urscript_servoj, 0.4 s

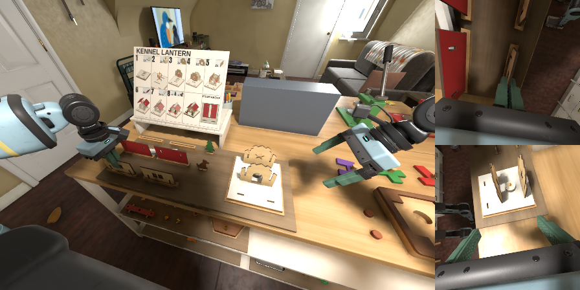R joints 120 53 -82 97 116 -74 -48, 538 -192 957, 0 57 -82, 100 0 0, 110. L joints 123 79 -94 107 90 -89 -62, 448 455 871, -1 0 -100, -100 0 1, 3. Torso joints 356. Base. Head 15 42. Camera 213 22 1263, 72 19 -67, 26 -97 0
servoj([2.0973, 0.9223, -1.4349, 1.6876, 2.0215, -1.2851, -0.8453]) # right
rq_move(0) # right
servoj([2.1466, 1.3838, -1.6391, 1.8755, 1.5707, -1.5476, -1.0832]) # left
rq_move(247) # left
set_torso([0.356])
set_base([0.000, 0.000, 0.0000])
set_head([0.2618, 0.7328])

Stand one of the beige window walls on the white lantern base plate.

servoj([2.1714, 1.3814, -1.6089, 1.8706, 1.5938, -1.6010, -1.0868]) # left
rq_move(254) # left
set_base([0.000, 0.000, 0.0001])
